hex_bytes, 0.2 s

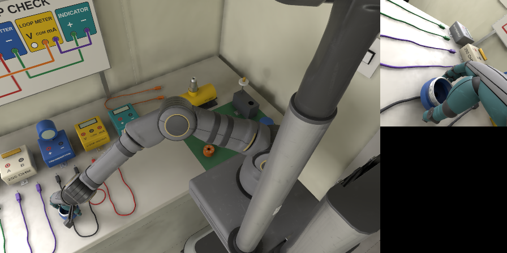R -382 842 361, 0 100 0, -94 0 34, 66, tips 12 0 105, 17 77 105, 3 79 105. Base. Camera 882, 0 77 64, 100 0 0

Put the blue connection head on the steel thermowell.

7FD8018058008008003D08007F57F68008027F6800800800800800800
